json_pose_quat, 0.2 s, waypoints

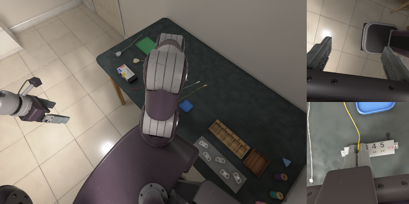R 117 -406 34, -6 -35 -93, -98 19 0, 7. L 422 -7 313, -9 -35 -93, -100 6 7, 94. Camera -21 -52 866, 27 -36 -90, -80 -60 0
{"right": {"position": [0.117, -0.406, 0.034], "rotation": [0.140, 0.626, -0.758, 0.118], "gripper": 0.007}, "left": {"position": [0.422, -0.007, 0.313], "rotation": [0.155, 0.678, -0.712, 0.097], "gripper": 0.094}}

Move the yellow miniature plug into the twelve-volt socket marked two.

{"right": {"position": [0.118, -0.405, 0.032], "rotation": [0.145, 0.622, -0.761, 0.115], "gripper": 0.000}, "left": {"rotation": [0.155, 0.678, -0.712, 0.098]}}
